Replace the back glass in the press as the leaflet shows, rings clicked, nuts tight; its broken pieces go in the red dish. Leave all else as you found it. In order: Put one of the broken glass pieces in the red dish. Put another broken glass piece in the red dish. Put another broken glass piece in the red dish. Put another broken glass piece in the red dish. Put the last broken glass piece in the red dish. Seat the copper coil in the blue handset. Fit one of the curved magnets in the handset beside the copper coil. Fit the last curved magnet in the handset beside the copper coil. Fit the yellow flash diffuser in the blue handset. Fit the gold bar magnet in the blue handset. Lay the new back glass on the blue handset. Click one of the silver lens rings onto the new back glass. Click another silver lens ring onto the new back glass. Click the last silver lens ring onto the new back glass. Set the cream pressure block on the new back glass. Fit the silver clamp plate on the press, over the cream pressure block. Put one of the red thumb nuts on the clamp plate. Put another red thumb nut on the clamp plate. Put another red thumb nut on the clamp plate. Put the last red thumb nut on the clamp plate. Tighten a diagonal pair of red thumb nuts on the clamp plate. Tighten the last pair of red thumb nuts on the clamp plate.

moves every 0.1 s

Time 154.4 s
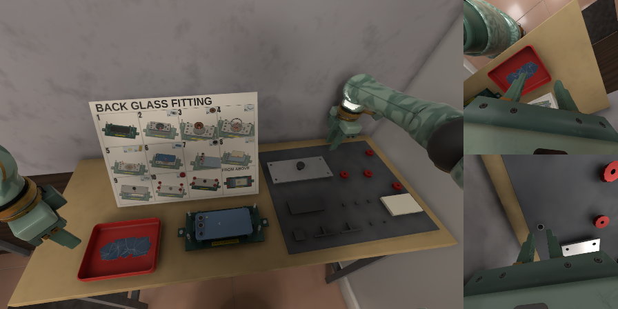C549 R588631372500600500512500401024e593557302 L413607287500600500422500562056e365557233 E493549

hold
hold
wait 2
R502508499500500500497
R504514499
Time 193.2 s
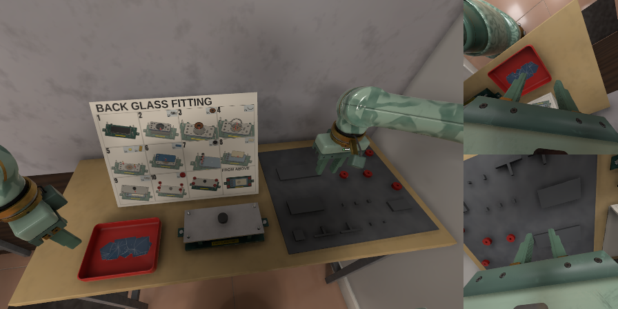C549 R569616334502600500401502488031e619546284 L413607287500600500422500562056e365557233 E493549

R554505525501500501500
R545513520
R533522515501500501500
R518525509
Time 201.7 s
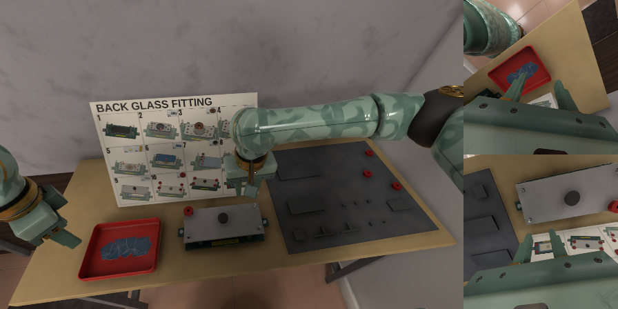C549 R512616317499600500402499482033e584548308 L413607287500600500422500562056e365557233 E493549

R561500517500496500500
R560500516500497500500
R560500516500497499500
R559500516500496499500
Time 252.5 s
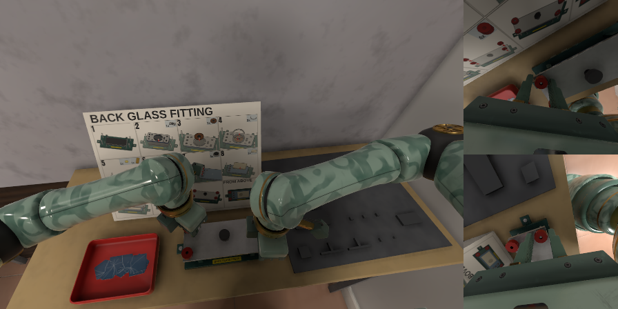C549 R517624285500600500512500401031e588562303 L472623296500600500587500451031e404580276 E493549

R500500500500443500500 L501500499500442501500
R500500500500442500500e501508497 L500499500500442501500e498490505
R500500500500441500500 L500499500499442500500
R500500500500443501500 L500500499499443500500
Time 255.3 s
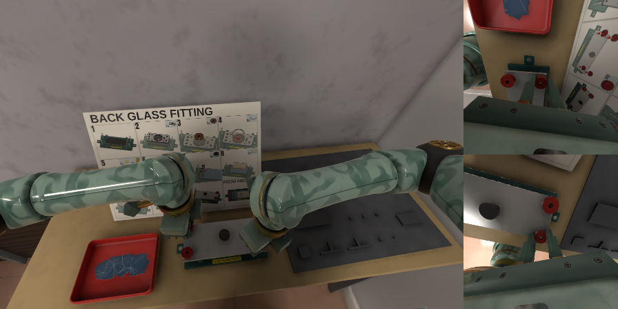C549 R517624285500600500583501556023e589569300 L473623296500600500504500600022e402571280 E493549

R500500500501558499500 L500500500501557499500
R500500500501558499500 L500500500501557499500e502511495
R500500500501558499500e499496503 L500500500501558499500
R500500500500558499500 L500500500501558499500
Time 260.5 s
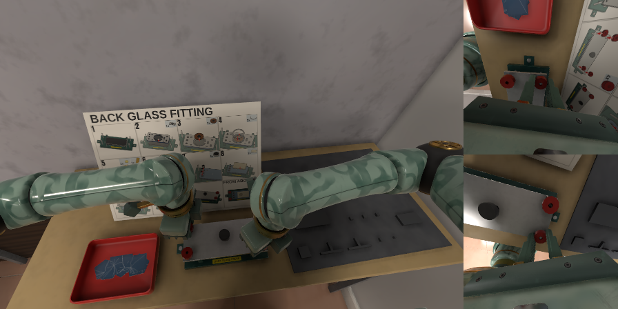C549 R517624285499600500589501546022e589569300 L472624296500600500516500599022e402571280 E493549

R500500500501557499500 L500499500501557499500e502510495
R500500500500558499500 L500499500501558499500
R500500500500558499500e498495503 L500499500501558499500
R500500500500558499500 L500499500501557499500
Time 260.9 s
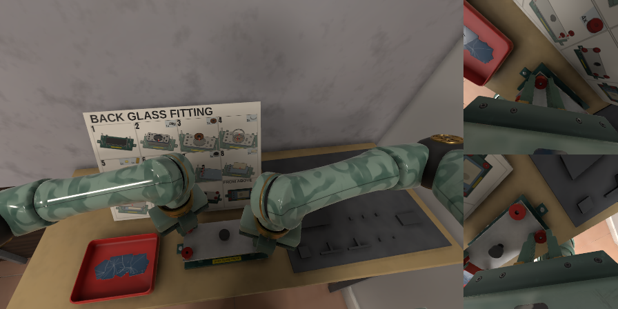C549 R517624285499600500592501460022e589566301 L472624296500600500586500550022e403575279 E493549

R500500500500558499500 L500499499501558499500e502512494
R500500500500558499500 L500499499501558499500
R500500500500558498500e497495503 L500499499500558499500
R500500500500559498500 L500499499500558499500
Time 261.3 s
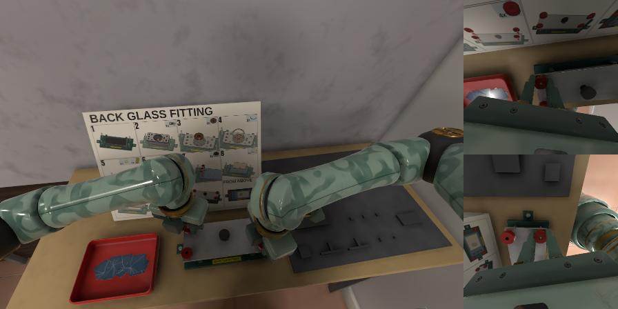C549 R517624285500600500527500404022e588563303 L473624296500600500593500464022e404579276 E493549

R500500500500559499500 L500499499500558499500e503512493
R500500500500558500500 L500499499500559499500
R500500500500557499500e499496502 L500499499500558499500
R500500500500558499500 L500499499500557499500
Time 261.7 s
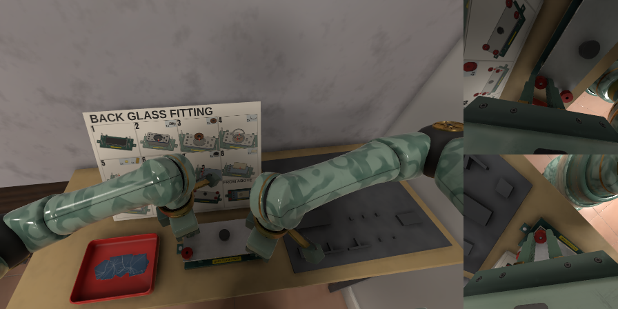C549 R517624285500600500441500419022e588561304 L473624296500600500530501404022e405584274 E493549

R500500500501554499500 L500499500500554499500e504512492
R500500500501533499500 L500499500500534499500
R500499500500511500500
hold
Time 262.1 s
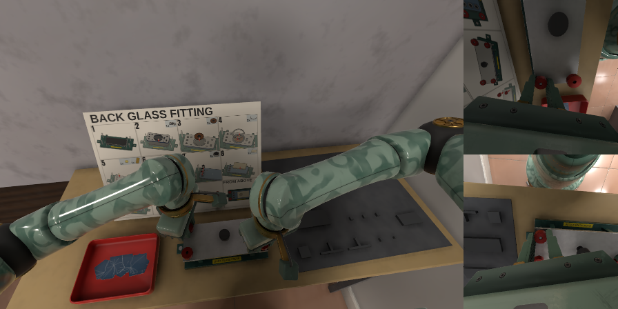C549 R517624285500600500409500459022e587560304 L473624296500600500478500402022e407587272 E493549

hold
R500499500500476500510 L500499500500476500510
R500499500500451500509 L500499500500451500509
R500499499500443500500e502508497 L500499500499443500500e495489506
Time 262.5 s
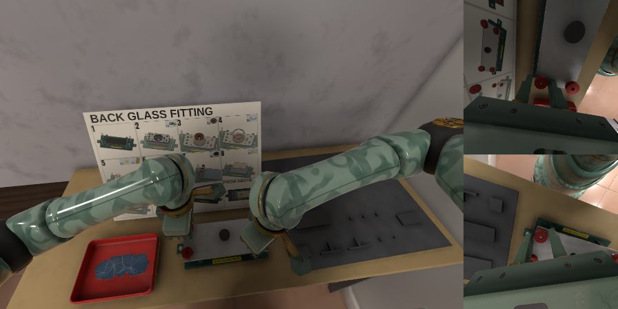C549 R517624285500600500429500429031e587560304 L473623296500600500515500401032e406585273 E493549

R500500499500443501500 L500499499499443500500
R500500499499442501500 L500499499500443501500
R500500499500443500500 L500499499500443501500e497491505
R500500500500443500500 L500500500500443500500
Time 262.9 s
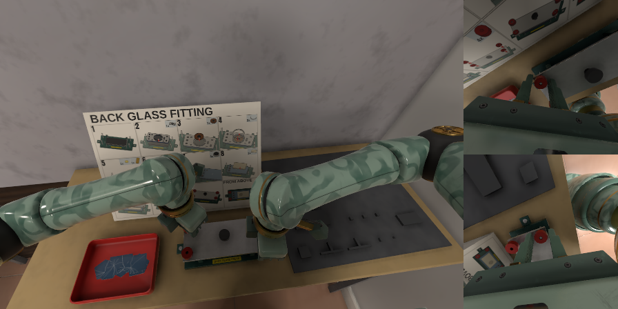C549 R517624285500600500510500400031e588563303 L473623296500600500586500449031e404580276 E493549

R500499500500443500500 L500500500500443500500
R501499500500444500500 L500499499499443500500
R501500499500442500500e502508496 L500499499499443500500e498492504
R500500499500442501500 L500499500499443501500
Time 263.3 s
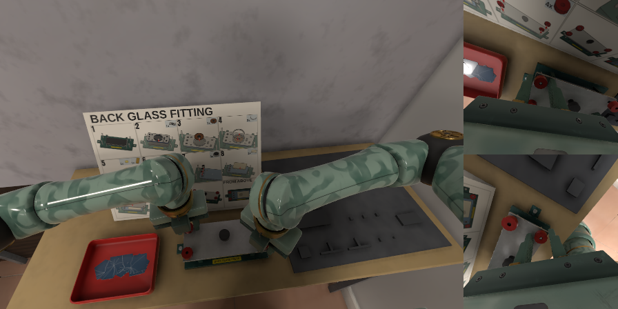C549 R517624285500600500576500435031e588565302 L473623296501600500597499524031e402576278 E493549

R500500500500443501500 L500499500499443501500
R500500500500443500500 L500500500500443501500e498492504
R500499500500443500500 L500500500500443501500
R500499499500444500500 L500499499500444500500
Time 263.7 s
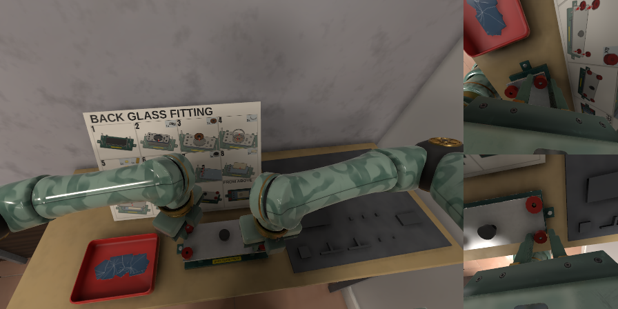C549 R517624285500600500598500519031e589568301 L473624296500600500543500590031e402572280 E493549

R500500499499444501500e501508496 L500499499500443500500e498493503
R500500500499443501500 L500500499499443500500
R500500500500442500500 L500500500499443500500
R500500500500443500500 L500499500499443501500
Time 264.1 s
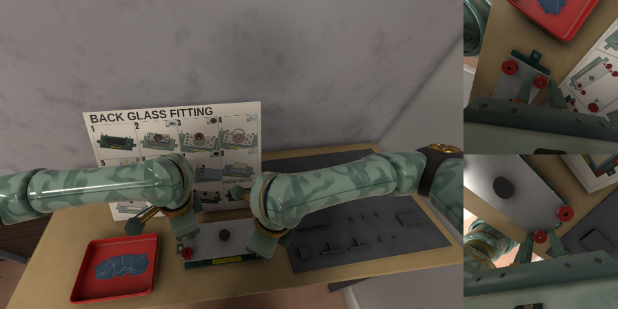C549 R517624285500600500549500587031e589570299 L473623296500600500459500591031e401568282 E493549

R500500499500447501469e501509495 L500499500499447501469e500494503
R500499499500467501500 L500499499500467500500
R500499500 L500499499500489500500
R500499500500499500500
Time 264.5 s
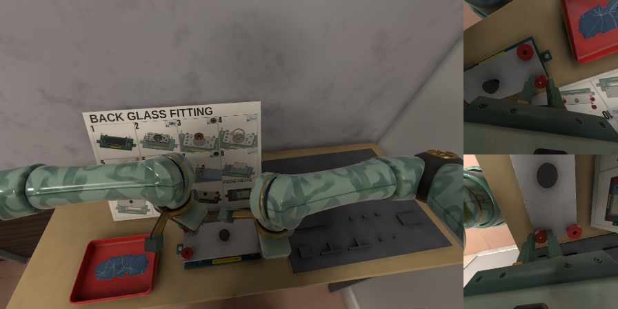C549 R517624285500600500488500599024e589572298 L473623296500600500413500549024e401566283 E493549

R500499500500504500500 L500499499500504500500
R500499500500522500500 L500499499500523500500
R500499500500542499500 L500499499500543499500
R500499500500551499500e500495502 L500500499500551499500
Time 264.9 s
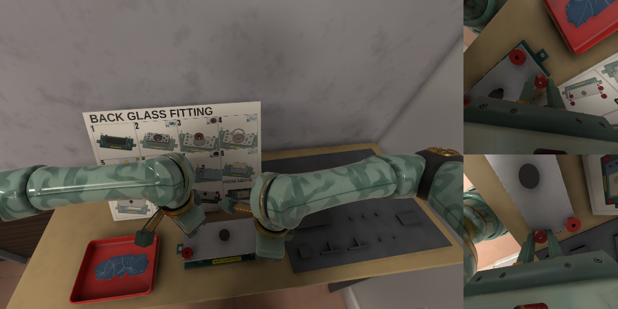C549 R517624285500600500522500598024e589571299 L473623296500600500435500576024e401567282 E493549

R500499500501552500500 L500500499500551500500
R500499500501552500500 L500500499500551500500e501510496
R500499500500552499500 L500500500500552499500
R500499500500552499500 L500500500501552499500
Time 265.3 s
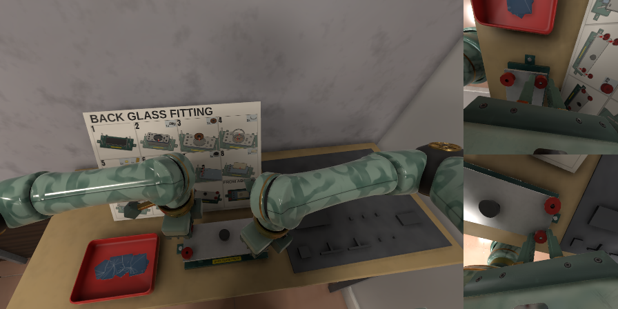C549 R517624285500600500586501552024e589569300 L473623296500600500509500600024e402571281 E493549

R500499500501551499500 L499500500501552499500
R500500499501552500500e499497502 L500500500500552500500e501509495
R500500499500552499500 L500500500501551500500
R500500499500552499500 L500500500501551499500
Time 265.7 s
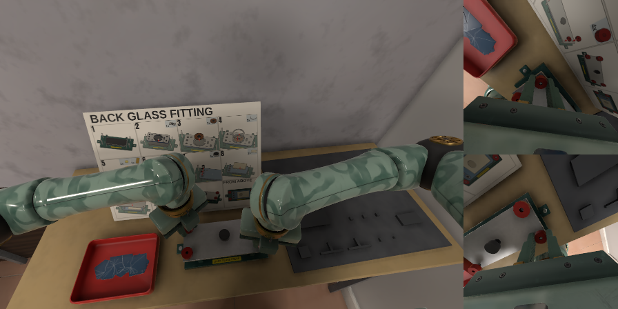C549 R517624285500600500599501485023e589566301 L473624296500600500571500571023e402574279 E493549

R500500499500553500500e499496502 L500500500500553499500e502509495
R500500499500553500500 L500500500500553499500
R500500500500553499500 L500500499501553499500
R500499500500552499500e498496502 L500500499501552499500e502510495
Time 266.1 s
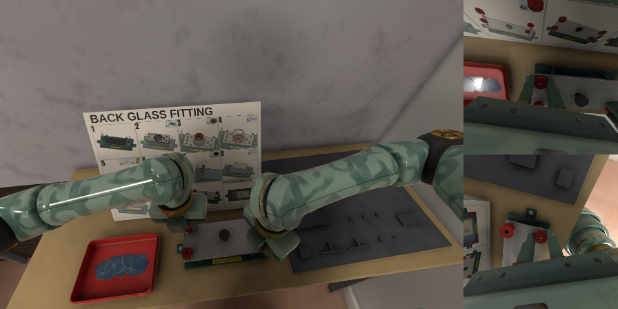C549 R517625285500600500549500413025e588564302 L472624296500600500599500488024e403578277 E493549

R500499500500549500500 L500500500501549500500
R500499500500530500500 L500500499501530500500
R500500500500511500500 L500500500500511499500
hold
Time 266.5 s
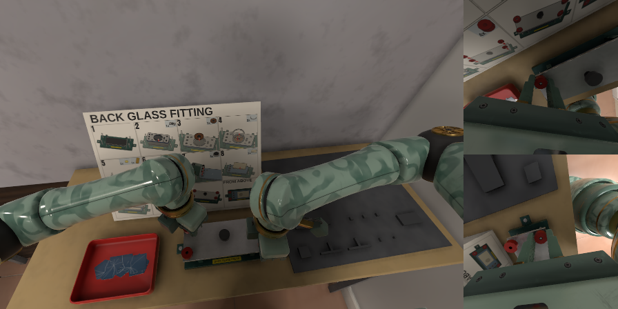C549 R517624285500600500505500400024e588563303 L473624296500600500583500445024e404580276 E493549

L500500500500500500500
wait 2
R500500500500500500510 L500500500500500500510
R500500500500500500509 L500500500500500500508
hold
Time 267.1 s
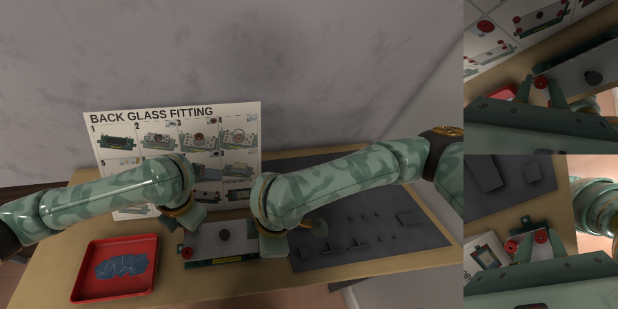C549 R517625285500600500505500400032e588563303 L473624296500600500583500445032e404580276 E493549

hold
R500498499500499500500 L500498499500498500500
R500489500500491500500 L500489498500491500500
R500481502500479500500 L499482498500480500500
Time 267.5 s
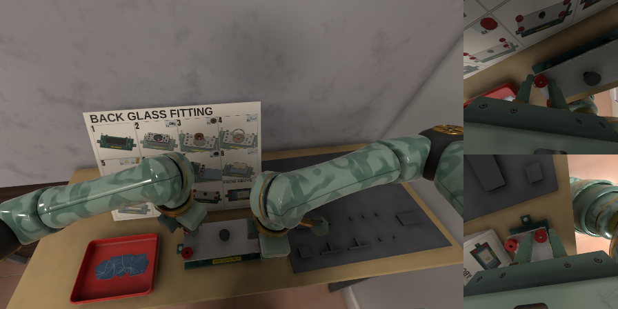C549 R517623285500600500511500401032e588562303 L473622296500600500587500450032e403578277 E493549

R501485504500464500500 L499484496500465500500e496483508
R502492506500452500500 L498490493499452501500e495485506
R502496508500447500500 L498495492499446501500
R503498508500446500500 L498497492500445501500
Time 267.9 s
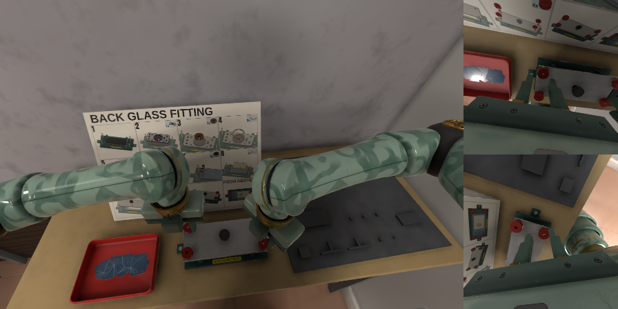C549 R518618288500600500570500429032e589560303 L472617294500600500599500514032e401571280 E493549

R502499507499445501500e506510494 L498498492500445501500
R502500507499445501500e504512494 L498499492499446500500
R501500507500446500500e503510496 L498499492499446500500
R500499507501446500500 L499499492499446500500
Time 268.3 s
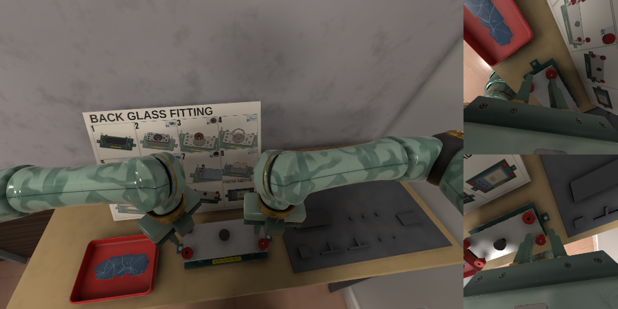C549 R519618291500600499600500495032e591564301 L471616290500600500563500578032e399565282 E493549

R500499507500446501500 L500499492499446500500e499491502
R500500507500445501500 L500500492499446501500e500492503
R499500507500445501500 L501500492499446501500e501491504
R497500508500445500500 L503499492500445500500e502491505
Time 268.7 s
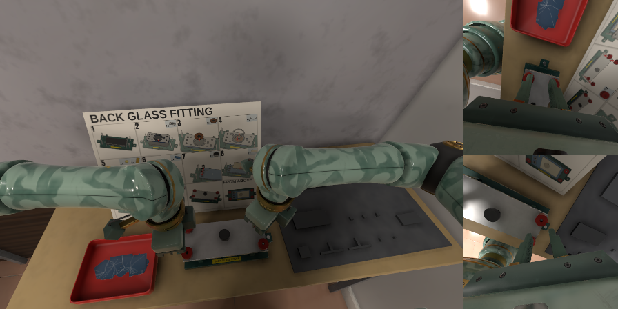C549 R519618295500600500562501579032e591568299 L471617287500600500474500597032e399561283 E493549

R497500508500446500500 L504499492500446500500e504491505
R497500507500446501500 L505499492499446501500e506490507
R496499509500447501500 L506499492499448501500e507491507
R496500510500452501500 L507500492499453500500
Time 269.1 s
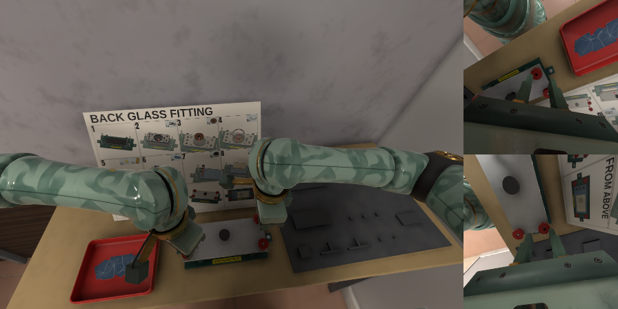C549 R517618299500600500484500599032e589573298 L473616283500600500411500546032e401557286 E493549

R497500506500472500500 L505500494500471500500
R499500501501491500500 L501499497500490500500
L500499499
hold
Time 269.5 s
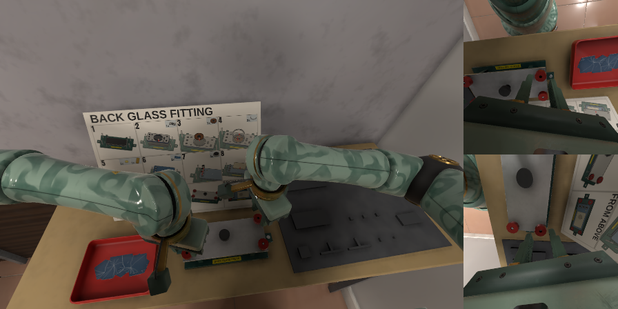C549 R516618300500600500459500591032e588575297 L474616282500600500402500522032e402555287 E493549

hold
hold
hold
R499505499 L500506498
R498511499 L501512497500501500500
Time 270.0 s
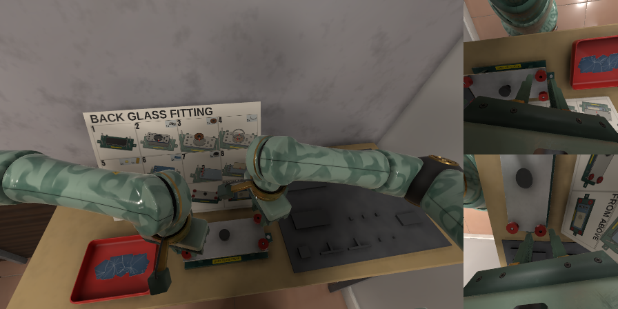C549 R516619300500600500460500592032e588575297 L474618282500600500402500522032e402556287 E493549

R499512499 L501513498
R500511500500500500468 L500511499500500500468
R500507500
L500501500
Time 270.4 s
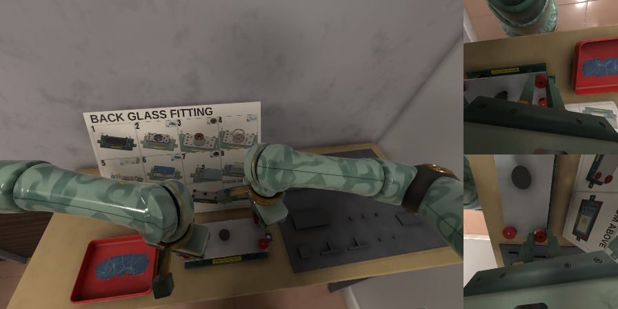C549 R516623300500600500460500592024e588578295 L474622281500600500403500522023e403560286 E493549

hold
R500502499499504500500 L501501500500504500500
R500502499500525500500 L501501500500525499500
R500502499500547500500e501496503 L501501500500547499500e498509496
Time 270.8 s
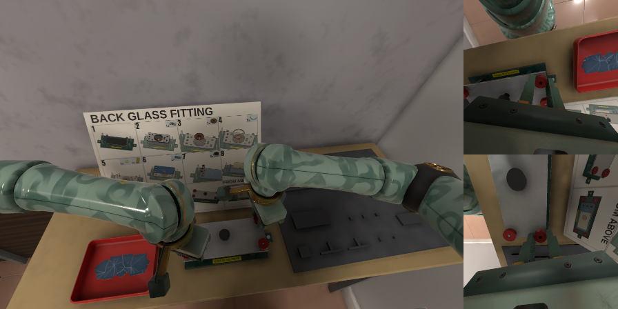C549 R516623300500600500475500597023e588578296 L474622282500600500407500538022e403560286 E493549

R500502500500556499500 L501501500500557499500
R500502500500558499500 L501501500500559499500
R500502500500559500500e501493503 L501501500500558499500e498511495
R500501500501559500500 L501501500500558498500
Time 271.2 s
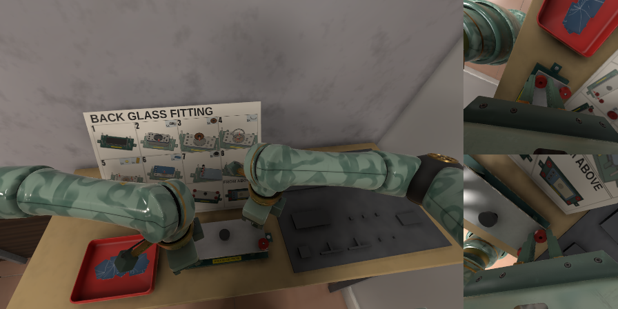C549 R516623300500600499558501581023e589574298 L474622282499600500470500595022e403564285 E493549

R501501501501559499500 L501501500500559498500
R501501501500559499500e500494503 L501501500500559499500
R501501501500559499500 L501501500500559499500
R501501501500559499500 L501501500500559499500e499512494
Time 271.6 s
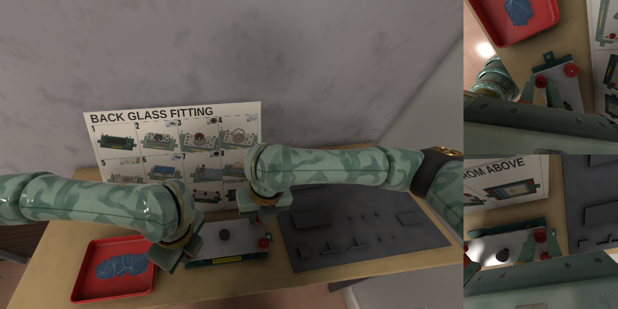C549 R516623300499600500600501505022e589571299 L474622282499600500557500583022e402567283 E493549

R501501501500558498500 L501501500500558499500
R501501501500559498500 L501501500500559498500
R501501501500559499500e500494503 L501501500500559498500
R502501501500559499500 L501501500501558498500
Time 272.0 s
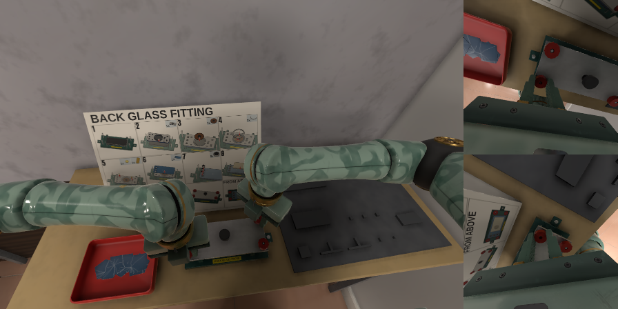C549 R515623300499600500567500426022e589567301 L474622282499600500600501508022e403571281 E493549

R502501501500560499500 L501501500501559499500e500513493
R502501501500558498500 L500501500500558499500
R502501501500559498500 L500501500500559499500
R502501500500559499500e500494502 L500501500500559499500e500513492
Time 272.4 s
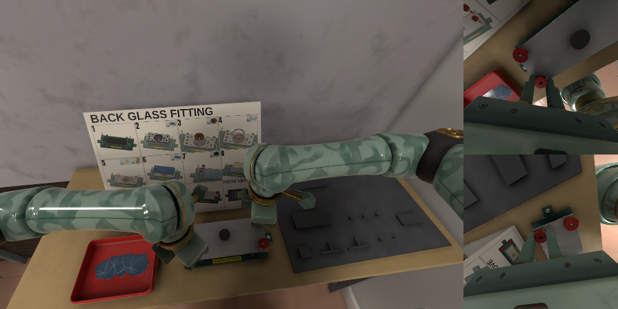C549 R515624300499600500483500402022e589563303 L474622282499600500568501427022e403575279 E493549

R502501500500559499500 L501501500500559499500
R502501500500559499500 L501501500500559499500
R502501500500559499500 L500501500500559499500
R502501500499555499500e499496502 L500501500500555499500e501514491
